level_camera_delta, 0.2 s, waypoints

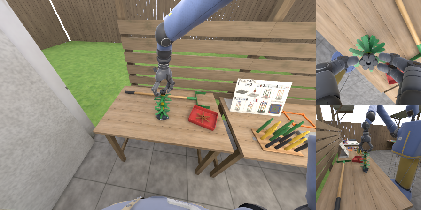R 33 432 581, 1 100 -1, 78 0 63, 50, tips 0 -37 163, 15 35 163, -15 35 163. Base. Head 1 43. Camera 689, 0 68 73, 100 0 0

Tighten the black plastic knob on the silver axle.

R499500500500529500487t500503497i500490497m500490497 B500500500 E499500
